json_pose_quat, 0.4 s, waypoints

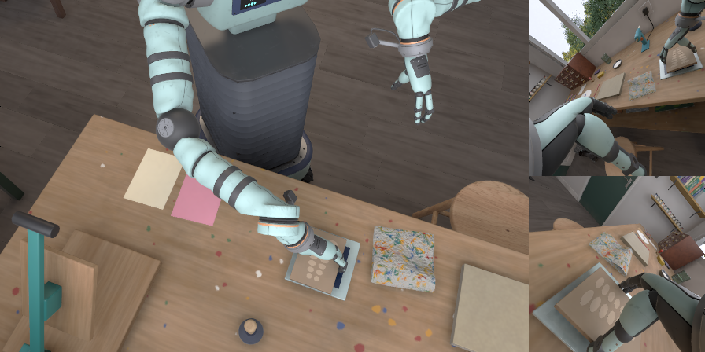R 687 -138 28, 0 1 -100, 71 71 1, 81, tips 13 -11 102, 17 92 103, 3 92 104. L 500 155 205, 0 0 -100, -100 0 0, 81, tips 13 10 103, 18 -89 104, 3 -89 105. Camera 888 -377 968, -41 20 -89, 42 91 1
{"right": {"position": [0.687, -0.138, 0.028], "rotation": [0.000, -0.383, -0.924, -0.004], "gripper": 0.081, "thumb": [0.013, -0.011, 0.102], "index": [0.017, 0.092, 0.103], "middle": [0.003, 0.092, 0.104]}, "left": {"position": [0.500, 0.155, 0.205], "rotation": [0.000, 0.708, -0.707, -0.001], "gripper": 0.081, "thumb": [0.013, 0.010, 0.103], "index": [0.018, -0.089, 0.104], "middle": [0.003, -0.089, 0.105]}}

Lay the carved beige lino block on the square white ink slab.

{"right": {"position": [0.691, -0.127, 0.029], "rotation": [-0.002, -0.383, -0.924, -0.005], "gripper": 0.076, "thumb": [0.012, -0.001, 0.104], "index": [0.017, 0.081, 0.106], "middle": [0.004, 0.085, 0.105]}, "left": {"rotation": [0.000, 0.707, -0.707, -0.001]}}
